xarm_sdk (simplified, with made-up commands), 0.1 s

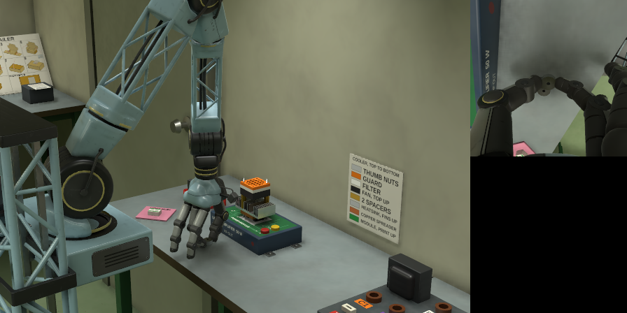R 472 97 42, 1 0 -100, -98 -19 -1, 18, tips 0 -22 175, 30 94 176, 0 19 177, -30 96 176. Camera -611 -1433 896, 58 75 -32, 79 -61 0
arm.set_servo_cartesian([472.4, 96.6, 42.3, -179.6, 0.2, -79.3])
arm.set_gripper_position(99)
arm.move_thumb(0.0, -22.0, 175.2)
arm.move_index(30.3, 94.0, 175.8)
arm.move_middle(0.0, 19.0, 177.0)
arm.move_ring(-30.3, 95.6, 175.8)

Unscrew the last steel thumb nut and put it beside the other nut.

arm.set_servo_cartesian([473.3, 96.0, 29.2, -179.6, 0.1, -79.3])
arm.set_gripper_position(18)
arm.move_thumb(0.0, -9.0, 170.2)
arm.move_index(30.3, 94.1, 175.8)
arm.move_middle(0.0, -1.0, 169.0)
arm.move_ring(-30.3, 94.6, 175.8)
